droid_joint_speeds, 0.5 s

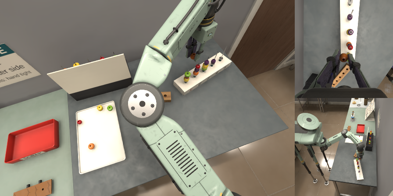R joints -26 113 80 80 -111 -103 18, 747 -162 1029, 0 0 -100, -97 -23 0, 23. Torso joints 617. Base. Camera 382 125 1486, 48 -8 -88, -34 -94 -10

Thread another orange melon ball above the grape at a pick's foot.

[0.62, 0.04, 0.15, -0.52, 0.05, -0.06, -0.07, 0.83, 0.000, 0.000, 0.000, 0.000]
